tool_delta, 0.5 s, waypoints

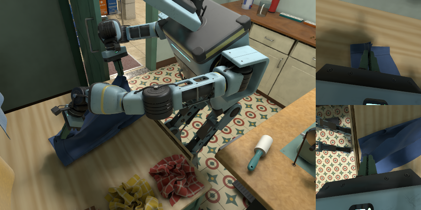R -161 585 865, 25 92 -29, -75 -1 -66, 3. L -367 695 553, -49 82 -28, -51 -1 86, 5. Base. Camera 974, 3 68 74, 100 -4 0

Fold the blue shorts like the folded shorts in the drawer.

R487500502500499500497 L499505504500501499495 B500500500
